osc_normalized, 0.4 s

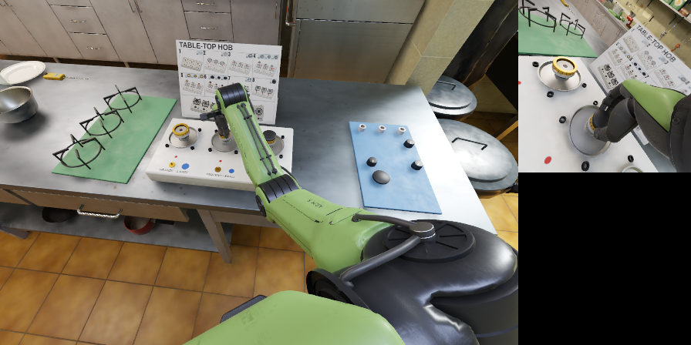R 691 -171 122, 0 0 -100, 100 -4 0, 35, tips 15 21 125, 24 71 125, 6 71 126, -10 42 56. Base. Head -26 54. Camera 115 -32 672, 52 -25 -81, -44 -90 0

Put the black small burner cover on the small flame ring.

[0.000, 0.000, -0.016, 0.000, 0.000, 0.000, 0.58, 0.000, 0.000, 0.000, 0.000, 0.000, 0.000, 0.000, 0.000, 0.000, 0.000, 0.000, 0.000, 0.000, 0.000, 0.000, 0.000, 0.000]
